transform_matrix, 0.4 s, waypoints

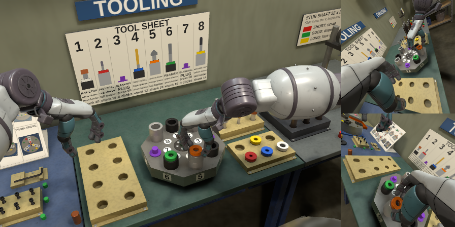R 687 4 142, 0 0 -100, 87 49 0, 42, tips 22 26 153, 34 89 154, 8 87 154. L 727 332 248, 1 1 -100, -53 85 0, 56, tips 21 -20 153, 34 -96 155, 9 -96 155. Base. Camera 64 318 766, 77 -29 -57, -37 -93 -4
right matrix: -0.491 0.871 0.005 0.687 0.871 0.491 0.002 0.004 -0.001 0.005 -1.000 0.142; gripper: 0.042; thumb: 0.022 0.026 0.153; index: 0.034 0.089 0.154; middle: 0.008 0.087 0.154
left matrix: -0.851 -0.526 0.006 0.727 -0.526 0.851 0.006 0.332 -0.008 0.002 -1.000 0.248; gripper: 0.056; thumb: 0.021 -0.020 0.153; index: 0.034 -0.096 0.155; middle: 0.009 -0.096 0.155
base: 0.000 0.000 0.000

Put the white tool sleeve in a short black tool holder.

right matrix: -0.491 0.871 -0.003 0.684 0.871 0.491 -0.001 -0.028 0.001 -0.003 -1.000 0.176; gripper: 0.045; thumb: 0.022 0.025 0.153; index: 0.034 0.090 0.154; middle: 0.008 0.092 0.154
left matrix: -0.851 -0.526 0.005 0.727 -0.526 0.851 0.006 0.332 -0.007 0.002 -1.000 0.247; middle: 0.009 -0.097 0.155
